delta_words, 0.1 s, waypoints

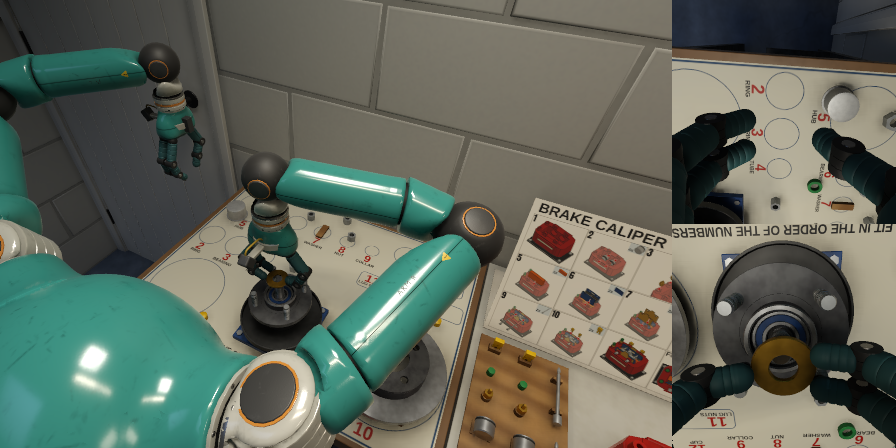R -86 554 448, 1 100 0, -91 1 41, 33, tips 0 -27 130, 12 23 131, -12 23 131. L -323 498 726, 0 100 0, 42 0 91, 38, tips 0 28 145, 12 -27 146, -12 -27 146. Base. Camera 710, 3 67 74, 100 -5 0

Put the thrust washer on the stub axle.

R right 1 down 4 tipaway 0 close 15t500506498i500496498m500496498 L right 0 tipaway 0 open 1t500500500i500501500m500501500 B500500500
